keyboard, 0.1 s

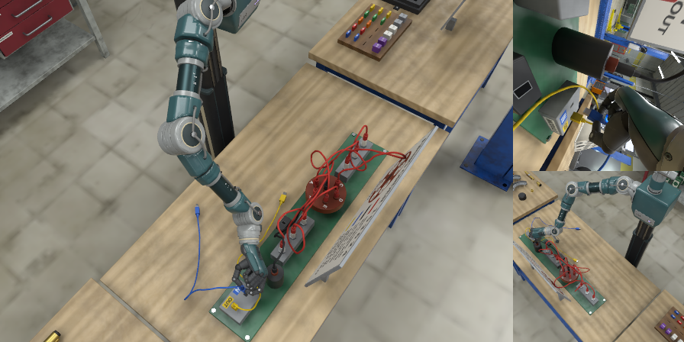R -106 1277 387, -56 40 -73, 79 1 -61, 6, tips 18 32 107, 18 60 108, 6 46 62, -10 43 55, -22 42 51. Base. Camera 2181, -4 85 53, 100 5 0

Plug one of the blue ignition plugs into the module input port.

> f9 i1 j1 x6
